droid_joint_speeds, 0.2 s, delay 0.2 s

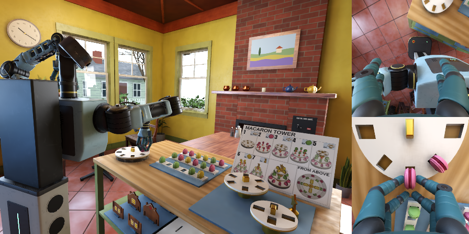R joints 101 30 -110 94 -81 75 -107, 487 -108 78, 0 0 -100, 98 -22 0, 18, tips 19 -17 131, 19 17 131, -19 10 129, -19 -10 129. L joints 170 53 -98 115 -18 115 -13, 179 182 453, 0 0 -100, 0 -100 0, 112, tips 19 66 131, 19 -66 131, -19 -66 131, -19 66 131. Torso joints 626. Base. Camera -514 -678 451, 93 34 -14, 35 -94 3

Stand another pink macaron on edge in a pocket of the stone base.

[-0.11, -0.04, -0.02, -0.11, 0.01, -0.04, -0.08, 0.97, 0.000, 0.000, 0.000, 0.000, 0.000, 0.000, 0.000, 0.000, 0.000, 0.000, 0.000, 0.000, 0.00, 0.00, 0.00, 0.00, 0.00, 0.00, 0.00, 0.00, 0.000, 0.000, 0.000, 0.000, 0.000, 0.000, 0.000, 0.000, 0.000, 0.000, 0.000, 0.000, 0.000, 0.000, 0.000, 0.00]
